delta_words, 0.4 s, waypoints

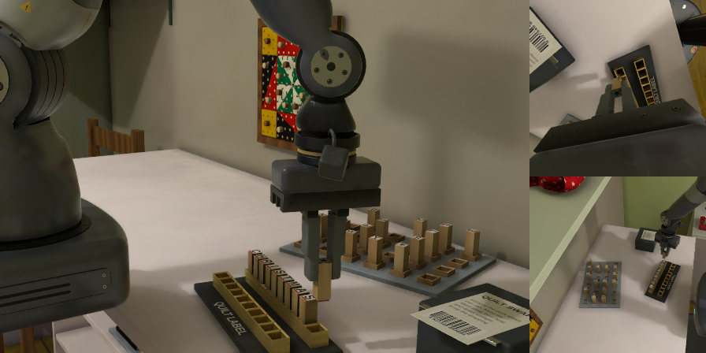R 66 250 671, -1 100 1, -96 0 -27, 15. Base. Camera 351, 0 21 98, 100 -1 0

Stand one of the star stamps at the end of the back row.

R left 6 down 2 near 7 ccw 6 close 15 B500500500
